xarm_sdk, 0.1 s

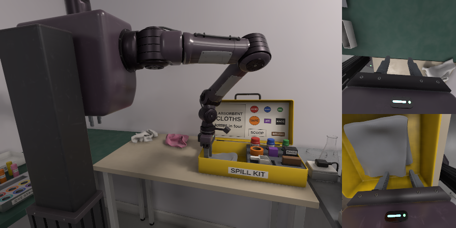R 358 -356 49, 0 0 -100, -99 14 0, 56. L 430 308 182, 0 0 -100, 100 -10 0, 50. Base. Camera -461 -422 450, 94 27 -22, 27 -96 -5
right.set_servo_cartesian([357.8, -356.1, 49.0, -179.9, -0.1, -98.2])
right.set_gripper_position(433)
left.set_servo_cartesian([429.8, 307.7, 182.2, 179.8, -0.1, 84.3])
left.set_gripper_position(386)
base.move(0.0, 0.0, 0.0)

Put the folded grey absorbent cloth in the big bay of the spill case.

right.set_servo_cartesian([357.7, -356.2, 43.3, -179.9, -0.1, -98.2])
left.set_servo_cartesian([429.8, 307.6, 182.2, 179.8, 0.0, 84.3])
base.move(0.0, -0.1, 0.0)
